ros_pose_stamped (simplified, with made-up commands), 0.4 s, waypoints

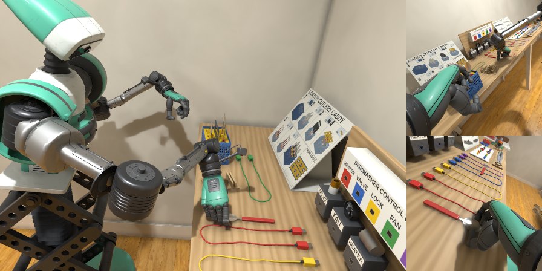R 541 -219 -1, 30 -5 -95, -15 -99 0, 17, tips 17 24 107, 17 67 108, 6 43 74, -10 40 66, -21 39 59. L 413 202 138, 7 -49 -87, -73 57 -38, 19, tips 16 -23 107, 17 -71 108, 6 -43 74, -10 -41 66, -21 -40 59. Base. Camera 342 -846 583, 15 89 -43, 99 -13 7
right_pose: {position: {x: 0.5415, y: -0.2186, z: -0.0005}, orientation: {x: 0.985, y: -0.073, z: 0.155, w: 0.012}}
right_gripper: {position: 0.0166}
right_thumb: {thumb_x: 0.0170, thumb_y: 0.0235, thumb_z: 0.1068}
right_index: {index_x: 0.0172, index_y: 0.0669, index_z: 0.1080}
right_middle: {middle_x: 0.0064, middle_y: 0.0434, middle_z: 0.0737}
right_ring: {ring_x: -0.0098, ring_y: 0.0404, ring_z: 0.0657}
right_little: {little_x: -0.0215, little_y: 0.0389, little_z: 0.0594}
left_pose: {position: {x: 0.4132, y: 0.2024, z: 0.1383}, orientation: {x: 0.396, y: -0.882, z: 0.244, w: 0.070}}
left_gripper: {position: 0.0195}
left_thumb: {thumb_x: 0.0165, thumb_y: -0.0229, thumb_z: 0.1067}
left_index: {index_x: 0.0168, index_y: -0.0713, index_z: 0.1077}
left_middle: {middle_x: 0.0062, middle_y: -0.0434, middle_z: 0.0739}
left_ring: {ring_x: -0.0100, ring_y: -0.0406, ring_z: 0.0656}
left_little: {little_x: -0.0213, little_y: -0.0395, little_z: 0.0591}
base: {forward: 0.0000, left: 0.0000, turn_left: 0.000}

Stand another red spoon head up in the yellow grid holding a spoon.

right_pose: {position: {x: 0.5417, y: -0.2185, z: 0.0086}, orientation: {x: 0.985, y: -0.073, z: 0.155, w: 0.012}}
right_gripper: {position: 0.0011}
right_thumb: {thumb_x: 0.0170, thumb_y: 0.0285, thumb_z: 0.1047}
right_index: {index_x: 0.0182, index_y: 0.0603, index_z: 0.1059}
right_middle: {middle_x: 0.0064, middle_y: 0.0435, middle_z: 0.0684}
right_ring: {ring_x: -0.0098, ring_y: 0.0405, ring_z: 0.0617}
right_little: {little_x: -0.0214, little_y: 0.0395, little_z: 0.0556}
left_pose: {position: {x: 0.4133, y: 0.2023, z: 0.1383}, orientation: {x: 0.397, y: -0.882, z: 0.244, w: 0.070}}
left_gripper: {position: 0.0197}
left_thumb: {thumb_x: 0.0165, thumb_y: -0.0225, thumb_z: 0.1064}
left_index: {index_x: 0.0168, index_y: -0.0714, index_z: 0.1076}
left_middle: {middle_x: 0.0063, middle_y: -0.0434, middle_z: 0.0740}
left_ring: {ring_x: -0.0101, ring_y: -0.0406, ring_z: 0.0651}
left_little: {little_x: -0.0209, little_y: -0.0396, little_z: 0.0592}
base: {forward: -0.0001, left: -0.0001, turn_left: 0.000}
